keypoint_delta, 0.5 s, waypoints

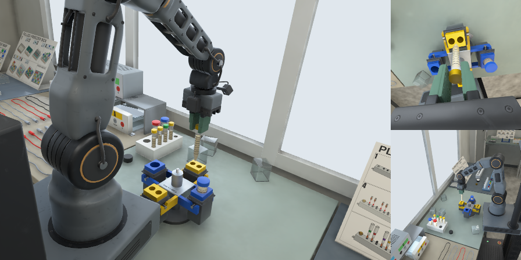R 42 336 733, 0 100 0, 80 0 -60, 19. Base. Camera 591, 4 43 90, 100 -9 0

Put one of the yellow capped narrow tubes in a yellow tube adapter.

R513538497507500494493499505 B500500500
